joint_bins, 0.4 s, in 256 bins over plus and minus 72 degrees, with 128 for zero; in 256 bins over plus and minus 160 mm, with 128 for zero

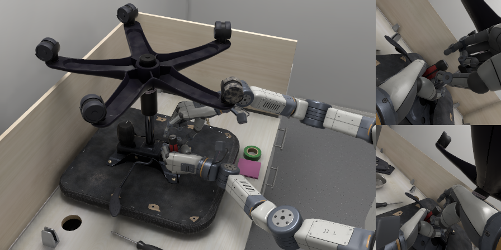R joints 68 33 -48 78 64 -46 5, 646 -87 238, 40 31 -86, 76 41 50, 27, tips 15 18 124, 15 76 125, 7 44 74, -10 40 66, -21 39 59. L joints 66 -12 -83 35 141 41 20, 691 -132 177, 70 -72 0, -72 -70 0, 0, tips 15 -28 123, 21 -36 68, 5 -37 69, -10 -35 64, -20 -36 57. Torso joints 481. Camera 344 779 1033, 23 -74 -63, -95 -32 3

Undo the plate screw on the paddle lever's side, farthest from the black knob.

116 131 144 120 176 133 75 73 128 128 128 128 128 128 128 128 128 128 128 128 128 128 128 128 129 129 130 129 129 126 0 128 127 128 126 126 132 128 128 128 128 128 128 128 128 128 128
